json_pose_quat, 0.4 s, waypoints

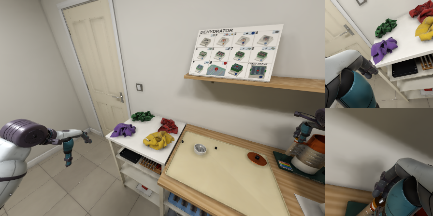R 811 -653 221, 3 -2 -100, 81 -58 3, 17, tips 14 41 152, 35 76 154, 10 81 154. L 419 552 211, 0 0 -100, -98 -18 0, 119, tips 21 14 152, 30 -130 154, 6 -130 154. Base. Camera 135 23 684, 86 22 -47, 25 -97 0
{"right": {"position": [0.811, -0.653, 0.221], "rotation": [0.014, 0.889, 0.457, 0.010], "gripper": 0.017, "thumb": [0.014, 0.041, 0.152], "index": [0.035, 0.076, 0.154], "middle": [0.010, 0.081, 0.154]}, "left": {"position": [0.419, 0.552, 0.211], "rotation": [0.002, -0.767, 0.642, 0.001], "gripper": 0.119, "thumb": [0.021, 0.014, 0.152], "index": [0.030, -0.130, 0.154], "middle": [0.006, -0.130, 0.154]}, "base": [0.000, 0.000, 0.000]}

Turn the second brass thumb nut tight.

{"right": {"position": [0.810, -0.654, 0.223], "rotation": [0.015, 0.923, 0.384, 0.007], "gripper": 0.002, "thumb": [0.029, 0.062, 0.146], "index": [0.032, 0.069, 0.151], "middle": [0.009, 0.068, 0.150]}, "left": {"position": [0.418, 0.551, 0.212]}}
